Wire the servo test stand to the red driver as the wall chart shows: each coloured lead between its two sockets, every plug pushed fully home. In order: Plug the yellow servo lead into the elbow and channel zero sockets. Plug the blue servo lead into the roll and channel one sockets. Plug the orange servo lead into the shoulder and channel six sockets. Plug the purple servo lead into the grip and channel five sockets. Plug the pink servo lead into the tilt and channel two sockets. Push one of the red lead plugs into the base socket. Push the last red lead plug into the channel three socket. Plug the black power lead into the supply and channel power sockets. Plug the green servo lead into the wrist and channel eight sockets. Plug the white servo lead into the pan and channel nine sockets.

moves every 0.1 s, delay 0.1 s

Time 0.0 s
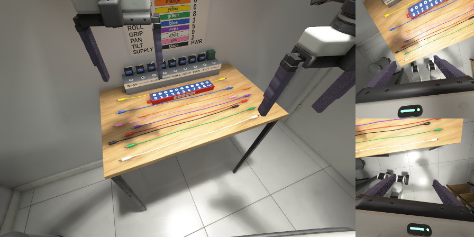C549 R568564315500600500599500510128e616483258 L471556336500600500599500510128e417497285 E495549

hold
B500500497
B500500488
B500500476
B500500465
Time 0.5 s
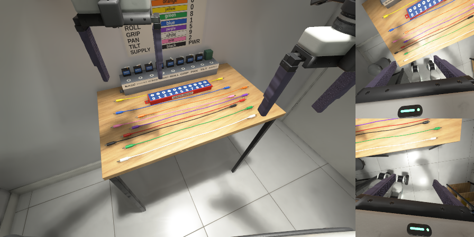C549 R568564315500600500600500510128e616483258 L471556336500600500599500510128e417497285 E495549

R501500499 L502500500 B500500455
R501500499 B500500445
B500500437
R501500500 B500500431
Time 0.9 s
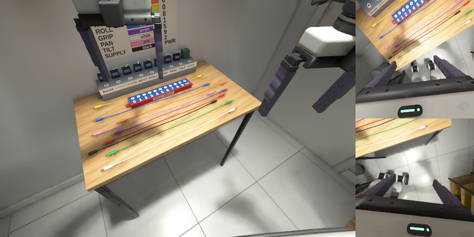C549 R568564315500600500600500510128e616483258 L472556336500600500599500510128e417497285 E495549

B500500427
B500500424
L501500500 B500500423
B500500424
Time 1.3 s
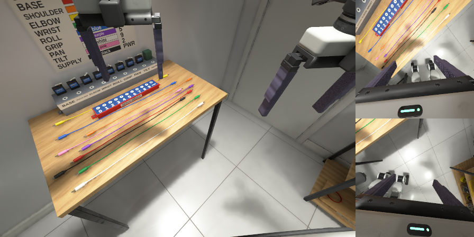C549 R569564315500600500600500510128e616484258 L472556336500600500599500510128e417497285 E495549

B500500427
B500500431
L499500500 B500500437
B500500445
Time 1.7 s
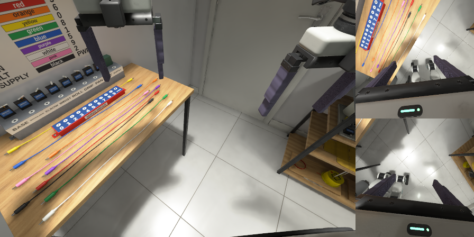C549 R569564315500600500600500510128e616484258 L472556336500600500599500510128e417497285 E495549

B500500455
L499500500 B500500465
R499500500 B500500476
L499500500 B500500488
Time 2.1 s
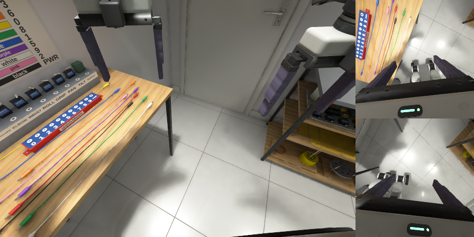C549 R568564315500600500600500510128e616484258 L472556336500600500599500510128e417497285 E495549

R499500501 L498500500 B503500497
B511500501
B522500501
B533500500
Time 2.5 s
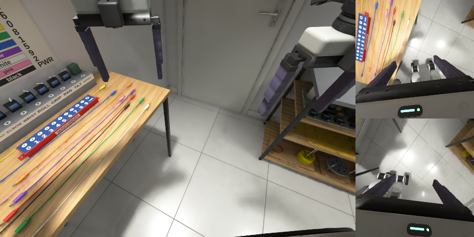C549 R568564315500600500599500510128e616484259 L471556336500600500599500510128e417497285 E495549

B542500499
B550500500
B557500500
B562500500
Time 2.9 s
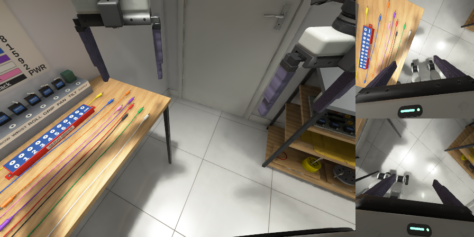C549 R568564315500600500600500510128e616483258 L471556336500600500599500510128e417497285 E495549

B565500500
B566500500
B565500500
B563500500
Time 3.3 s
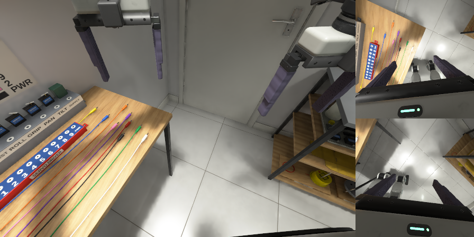C549 R568564315500600500600500510128e616483258 L471556336500600500599500510128e417497284 E495549

B559500500
B554500499
B546500499
B537500500
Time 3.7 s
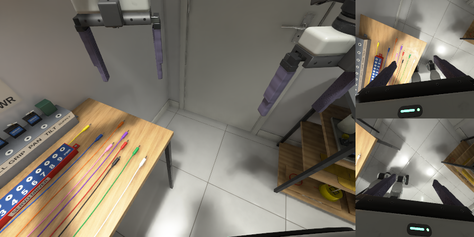C549 R568565315500600500600500510128e616483258 L471556336500600500599500510128e417497284 E495549

B528500501
B518500500
B507500501
B500500511
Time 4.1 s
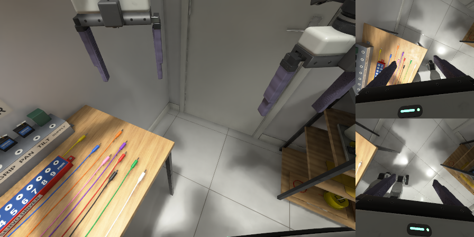C549 R568565315500600500600500510128e616483258 L471557336500600500599500510128e417497284 E495549

B499500527
R498500500 B500500540
L498501501 B501500540
B501500527
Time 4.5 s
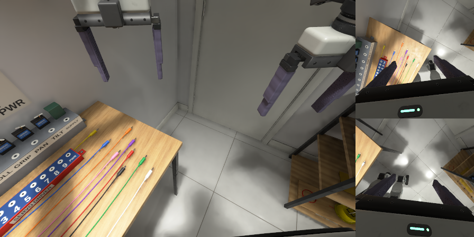C549 R568565315500600500599500510128e616483258 L471556336500600500599500510128e417497284 E495549

R501499499 L501499499
R502500499 L503499500
B500500500
B500500504
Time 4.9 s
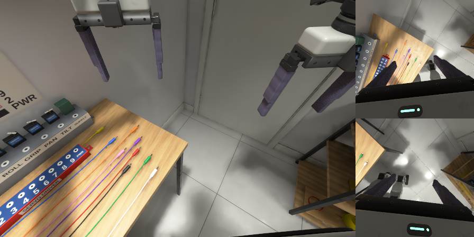C549 R568565315500600500600500510128e615483258 L471556336500600500599500510128e417497285 E495549

B500500506
B500500507
B500500508
B500500510
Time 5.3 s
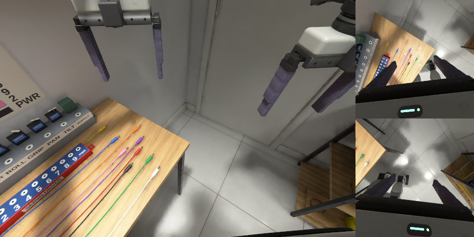C549 R568564315500600500600500510128e615483258 L471556336500600500599500510128e417497285 E495549

B500500511
B500500512
B500500513
B500500514
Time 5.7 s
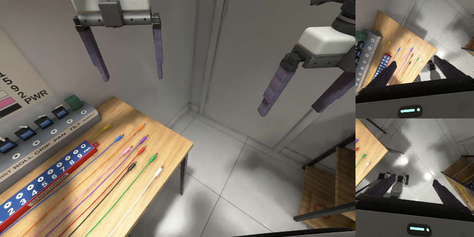C549 R568564315500600500600500510128e616483258 L471556336500600500599500510128e417497285 E495549

B500500515
B500500515
B500500516
B500500517
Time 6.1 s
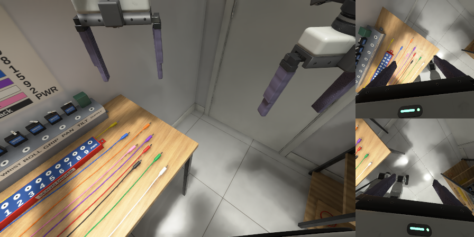C549 R568564315500600500600500510128e616483258 L471556336500600500599500510128e417497285 E495549

B500500517
B500500517
B500500518
B500500518
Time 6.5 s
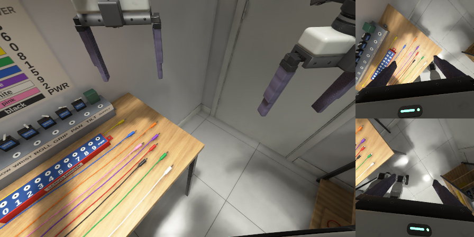C549 R568564315500600500600500510128e615483258 L471556336500600500599500510128e417497285 E495549

B500500517
B500500517
B500500517
B500500517
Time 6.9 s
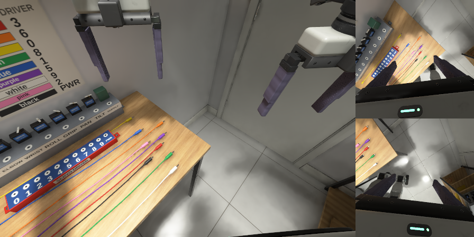C549 R568564315500600500600500510128e616483258 L471556336500600500599500510128e417497285 E495549

B500500516
B500500515
B500500515
B500500514
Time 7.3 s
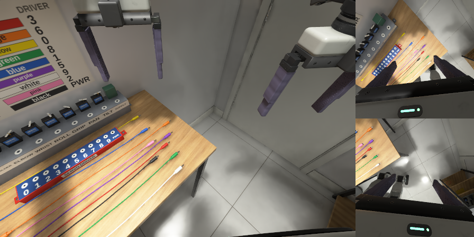C549 R568564315500600500600500510128e616483258 L471556336500600500599500510128e417497285 E495549

B500500513
B500500511
B500500510
B500500509
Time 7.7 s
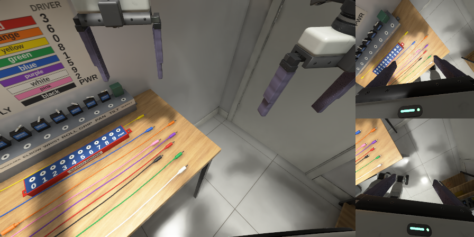C549 R568564315500600500600500510128e616483258 L471556336500600500599500510128e417497285 E495549

B500500508
B500500507
B500500506
B500500504
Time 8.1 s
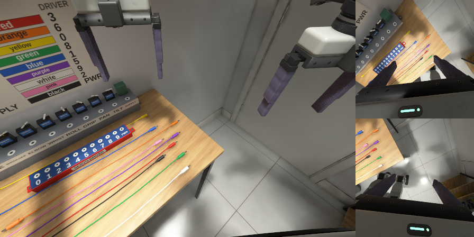C549 R568564315500600500600500510128e616483258 L471556336500600500599500510128e417497285 E495549

hold
hold
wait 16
E506492
E522469
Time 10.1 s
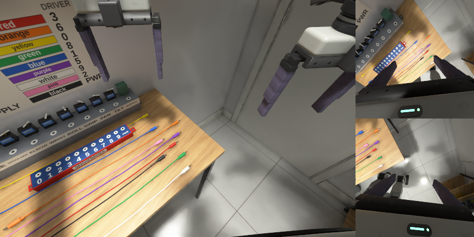C548 R569565315500600500600500510128e616483258 L472556336500600500600500510128e417497285 E495549

E545436
E567404
E582383
E585379
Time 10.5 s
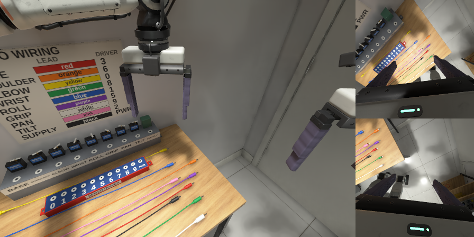C529 R587571292500600500599500485128e618490226 L498563336500600500599500485128e432504300 E509529

E575392
E554422
hold
hold
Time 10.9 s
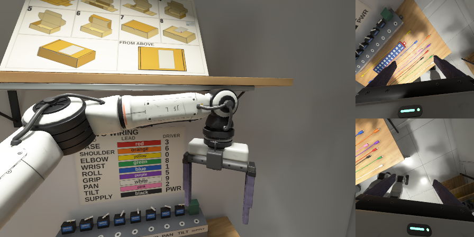C506 R600580266500600500591500459128e613499193 L527572333500600500591500459128e454512315 E525507

hold
hold
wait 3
R500502500 L500502500
R500507500e500507500 L500507500e500507500
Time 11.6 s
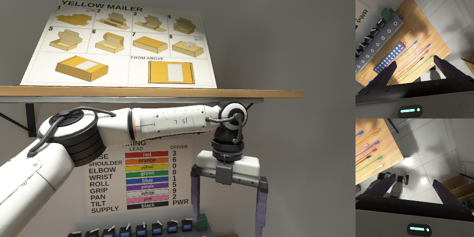C505 R601580265500600500591500458128e613499192 L529572332500600500591500458128e456513316 E526506

R500513500e500514500 L500513500e500513500
R500514500e500515500 L500514500e500515500
R500508500e500509500 L500508500e500509500
R500502500
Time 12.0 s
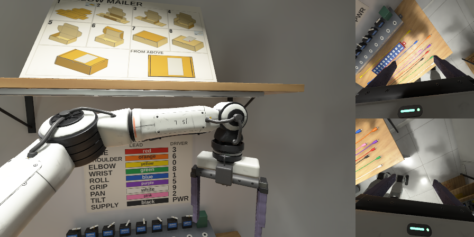C505 R601581265500600500591500458128e613500192 L528572332500600500591500458128e455513316 E526506

hold
hold
hold
hold
L501501498499500499500
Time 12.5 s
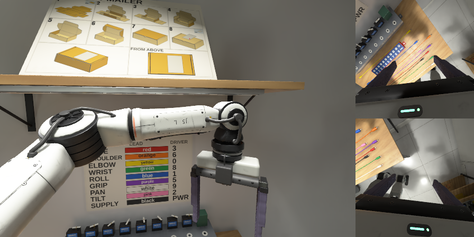C505 R601580265500600500591500458128e613499192 L528572332500600500591500458128e455513316 E526506

L505503494496499496500
L509506489493497493500e491505503
L512507484489495489500e486505504
L516505478485492486500e481509506
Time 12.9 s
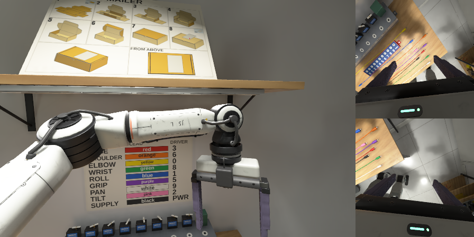C505 R601580265500600500591500458128e613499192 L532574328511599490592486462128e452515317 E526506

L520502473481490483500e478513508
L523497471478487481500e474516508
L525489471474483479500e470517507
L525479474470480478500e466520506
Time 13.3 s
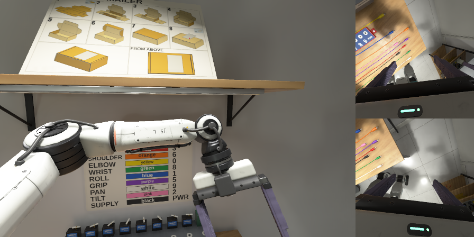C505 R601580265500600500591500458128e613499192 L542573315542584466588453491128e441521320 E526506

L523470482467477478500e463521504
L519463492464473480500e462523502
L514459505461470481500e461524499
L507458520459469483500e459524495
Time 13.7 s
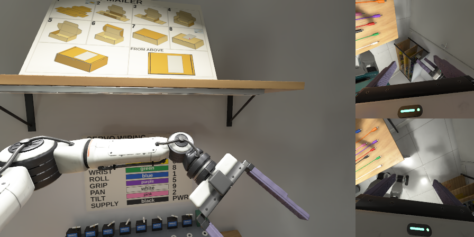C505 R601580265500600500591500458128e613499192 L551558312579543457561440551128e425530321 E526506

L499463534458468486500e460524492
L491473545458467488500e461522489
L482485552459467491500
L475498554460469493500
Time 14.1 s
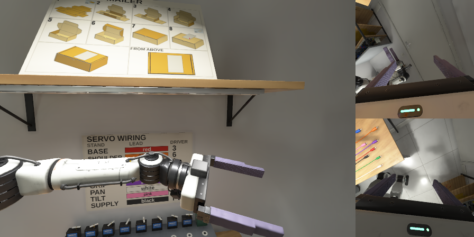C505 R601580265500600500591500458128e613499192 L547546330599508487514482597128e408539316 E526506

L469510552461471495500
L465521547464473497500
L464527539468475499500
L466530530472478501500
